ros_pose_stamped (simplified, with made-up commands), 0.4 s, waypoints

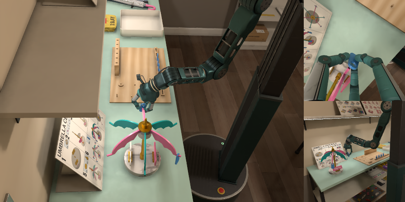R 461 263 161, 17 -5 -98, -95 -26 -16, 11, tips 0 -22 152, 9 5 152, -8 5 152. Base. Camera 316 1183 1183, 8 -69 -72, -98 -19 7
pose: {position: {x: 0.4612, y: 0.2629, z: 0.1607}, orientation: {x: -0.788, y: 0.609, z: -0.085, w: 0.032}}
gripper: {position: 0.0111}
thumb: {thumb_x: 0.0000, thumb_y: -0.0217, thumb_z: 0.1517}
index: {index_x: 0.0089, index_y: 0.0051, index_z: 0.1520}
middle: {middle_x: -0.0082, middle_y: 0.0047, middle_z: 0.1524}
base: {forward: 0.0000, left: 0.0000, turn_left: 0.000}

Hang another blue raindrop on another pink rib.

pose: {position: {x: 0.4611, y: 0.2660, z: 0.1600}, orientation: {x: -0.788, y: 0.610, z: -0.077, w: 0.031}}
gripper: {position: 0.0000}
thumb: {thumb_x: 0.0000, thumb_y: -0.0181, thumb_z: 0.1502}
index: {index_x: 0.0009, index_y: 0.0041, index_z: 0.1490}
middle: {middle_x: 0.0005, middle_y: 0.0031, middle_z: 0.1488}
